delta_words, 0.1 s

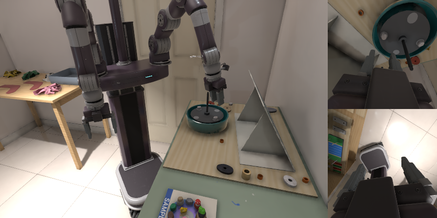R -286 432 637, 0 100 0, -96 0 -29, 94. L 232 391 793, 23 97 10, -45 1 89, 38. Base. Camera 1367, -3 47 88, 100 6 0

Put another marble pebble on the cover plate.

R right 0 tipaway 0 L right 3 up 41 away 14 tipleft 2 open 7 B500500500
